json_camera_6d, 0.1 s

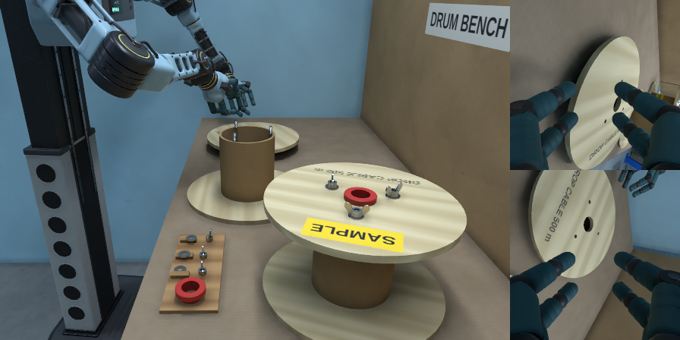R -76 -204 1215, 36 27 89, 28 -94 17, 38, tips 19 -27 131, 19 27 131, -19 27 131, -19 -27 131. L -34 -242 1590, 50 80 -33, 38 -55 -75, 38, tips 19 27 131, 19 -27 131, -19 -27 131, -19 27 131. Base. Camera 1299, 0 -92 -40
{"right": {"position": [-0.076, -0.204, 1.215], "rotation": [-0.889, -0.186, 0.419, 0.279, -0.944, 0.174], "gripper": 0.038, "thumb": [0.019, -0.027, 0.131], "index": [0.019, 0.027, 0.131], "middle": [-0.019, 0.027, 0.131], "ring": [-0.019, -0.027, 0.131]}, "left": {"position": [-0.034, -0.242, 1.590], "rotation": [0.781, -0.249, 0.573, 0.376, -0.545, -0.749], "gripper": 0.038, "thumb": [0.019, 0.027, 0.131], "index": [0.019, -0.027, 0.131], "middle": [-0.019, -0.027, 0.131], "ring": [-0.019, 0.027, 0.131]}, "base": [0.000, 0.000, 0.000]}

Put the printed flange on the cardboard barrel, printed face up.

{"right": {"position": [-0.076, -0.152, 1.236], "rotation": [-0.888, -0.186, 0.420, 0.279, -0.944, 0.174], "gripper": 0.038, "thumb": [0.019, -0.027, 0.131], "index": [0.019, 0.027, 0.131], "middle": [-0.019, 0.027, 0.131], "ring": [-0.019, -0.027, 0.131]}, "left": {"position": [-0.034, -0.242, 1.590], "rotation": [0.781, -0.250, 0.573, 0.376, -0.545, -0.749], "gripper": 0.038, "thumb": [0.019, 0.027, 0.131], "index": [0.019, -0.027, 0.131], "middle": [-0.019, -0.027, 0.131], "ring": [-0.019, 0.027, 0.131]}, "base": [0.000, 0.000, 0.000]}
